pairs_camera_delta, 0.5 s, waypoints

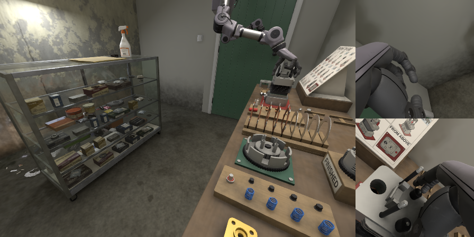R 613 -256 857, -6 92 39, 87 23 -43, 93, tips 15 -4 124, 26 105 124, 5 103 125, -11 40 64, -27 38 58. L 895 -759 1530, -1 89 46, -95 -15 28, 10, tips 16 -29 108, 22 -64 110, 5 -44 74, -11 -40 66, -27 -38 59. Base. Camera 1143, 1 -89 -46

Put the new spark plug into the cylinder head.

R: position x=+2 y=-66 z=-35 rotation rx=+0.1 ry=-0.1 rz=+0.0 grip=-6 thumb thumb_x=+0 thumb_y=+1 thumb_z=+0 index index_x=-1 index_y=-7 index_z=+2 middle middle_x=+0 middle_y=-6 middle_z=+0 ring ring_x=+0 ring_y=+0 ring_z=+3 little little_x=+0 little_y=+0 little_z=+1 | L: position x=+0 y=+0 z=+0 grip=+1 thumb thumb_x=+0 thumb_y=+1 thumb_z=+0 index index_x=+0 index_y=+1 index_z=-1 middle middle_x=+0 middle_y=+0 middle_z=+0 ring ring_x=+0 ring_y=+0 ring_z=-1 little little_x=+0 little_y=+0 little_z=+0 | base forward=+0 left=+0 turn_left=+0.0
